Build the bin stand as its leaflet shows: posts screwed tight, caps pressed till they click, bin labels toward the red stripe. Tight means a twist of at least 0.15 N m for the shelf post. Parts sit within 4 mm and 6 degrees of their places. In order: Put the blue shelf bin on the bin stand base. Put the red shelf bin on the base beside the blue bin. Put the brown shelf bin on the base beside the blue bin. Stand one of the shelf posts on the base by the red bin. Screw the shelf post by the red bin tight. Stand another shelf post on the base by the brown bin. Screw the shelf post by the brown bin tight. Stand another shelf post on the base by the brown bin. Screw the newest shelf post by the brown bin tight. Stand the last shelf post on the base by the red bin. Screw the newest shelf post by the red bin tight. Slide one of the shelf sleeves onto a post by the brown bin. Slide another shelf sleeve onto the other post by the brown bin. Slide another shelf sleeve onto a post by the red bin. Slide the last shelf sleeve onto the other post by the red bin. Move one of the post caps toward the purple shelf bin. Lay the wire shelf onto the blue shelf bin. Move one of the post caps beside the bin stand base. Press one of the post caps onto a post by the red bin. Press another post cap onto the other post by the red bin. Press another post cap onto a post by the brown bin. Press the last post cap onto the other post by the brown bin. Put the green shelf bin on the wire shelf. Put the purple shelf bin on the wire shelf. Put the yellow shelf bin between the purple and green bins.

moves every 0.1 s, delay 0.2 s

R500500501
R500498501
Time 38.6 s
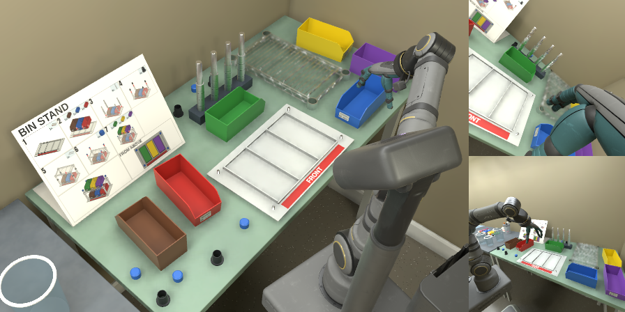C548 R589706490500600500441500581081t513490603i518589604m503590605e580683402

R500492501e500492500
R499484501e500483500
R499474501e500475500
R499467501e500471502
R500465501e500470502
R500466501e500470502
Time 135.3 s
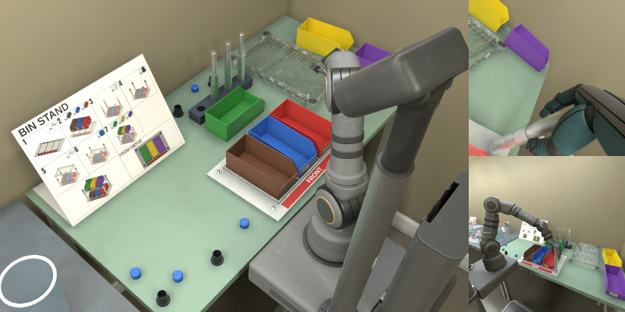C548 R585743525500600500575500566032t513517604i518562605m503561606e557659437

R501498501501459500500e517498494
R501498501501461499500
R501498501501461499500
R500499501501455500500e521503507
R499499502501448501500
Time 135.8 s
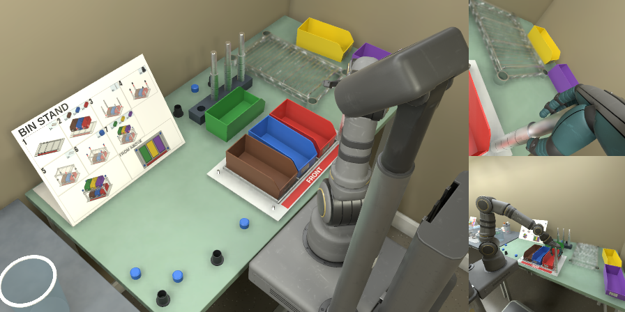C548 R584743525500600499523501597031t513517604i518561605m503561606e564657433

R499498503501440501500
R499497503501435501500
R498501502501446501500
R498507502501465501500
R497510502
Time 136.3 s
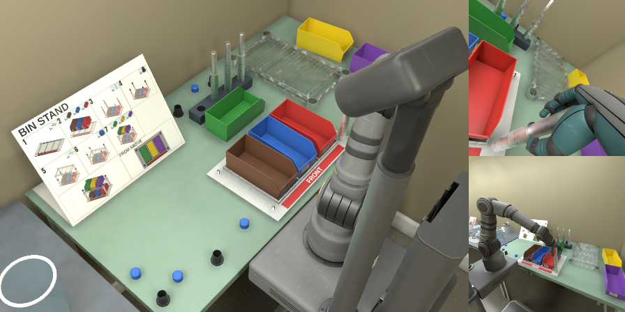C548 R584743525502600499456501590031t513517604i518561605m503561606e573659438

R497510503
R497507502
hold
hold
hold
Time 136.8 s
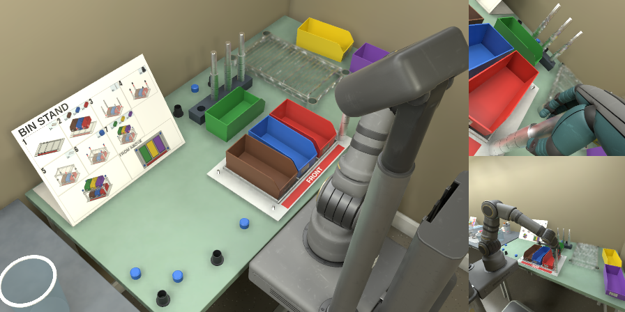C548 R584745526501600501431500573031t513517604i518561605m503561606e578663444

Rt500504500i500496500m500495500
Rt500505500i500495500m500494500
hold
Rt500499500i500495500m500494500
Ri500495500m500494500
Ri500495500m500494500
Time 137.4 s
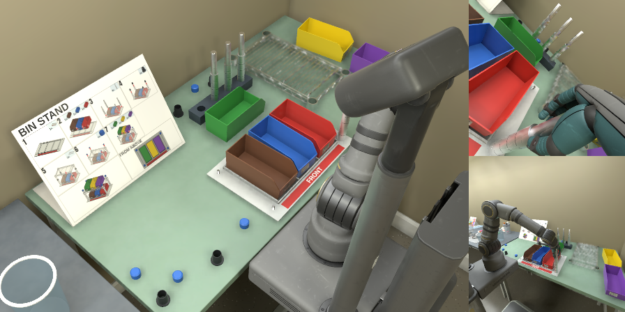C548 R583746526501600501431500573025t513519605i518557605m503556606e578663444

Ri500495500m500494500
Ri500495500m500494500
Ri500495500m500494500
Ri500495500m500494499
Ri500494500m500499499
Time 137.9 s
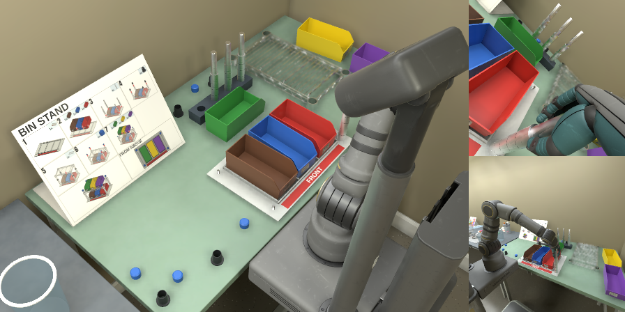C548 R583746526501600501431500573018t513518604i518550605m503548606e578663444

R500502500i500494500
Rt500509499i499496498m501496498
Rt501518496i499491495m501492497
Rt502526492i498486492m501489495
hold
